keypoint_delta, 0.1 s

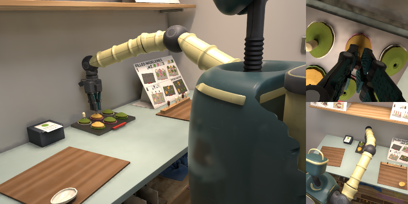R -328 430 1369, 0 100 0, 61 0 79, 10. Base. Camera 514, -1 29 96, 100 5 0

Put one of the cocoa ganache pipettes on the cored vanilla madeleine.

R500508500504501503498501496 B500500500
